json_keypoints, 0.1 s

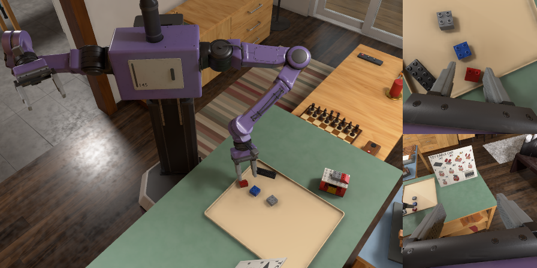R 410 -296 1307, 73 48 -48, 58 -81 7, 94. L 389 338 849, 44 12 -89, 26 -96 0, 51. Camera 1225 213 2033, -67 -4 -74, 0 100 -5
{"right": {"points": [321.9, -353.6, 1365.2, 377.2, -250.1, 1302.9, 442.9, -342.8, 1311.3]}, "left": {"points": [336.2, 323.0, 955.3, 398.7, 303.2, 848.7, 379.9, 372.0, 848.7]}}

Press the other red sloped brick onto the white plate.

{"right": {"points": [321.7, -353.3, 1365.2, 377.0, -249.8, 1302.9, 442.6, -342.6, 1311.3]}, "left": {"points": [333.1, 313.3, 945.4, 396.5, 292.0, 839.6, 379.4, 361.2, 839.5]}}
